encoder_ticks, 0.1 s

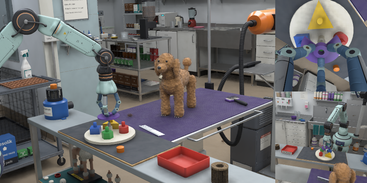R joints 7 31 87 1 55 54, 538 -66 123, 0 0 -100, 48 -88 0, 30, tips 0 -23 146, 20 12 146, -20 11 147. Torso joints 285. Base. Camera 40 -1560 597, 39 89 -24, 91 -41 -5
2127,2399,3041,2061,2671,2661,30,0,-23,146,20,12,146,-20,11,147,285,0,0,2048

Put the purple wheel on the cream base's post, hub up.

2128,2401,3042,2057,2667,2662,15,0,-13,142,9,5,141,-8,4,141,285,0,0,2048
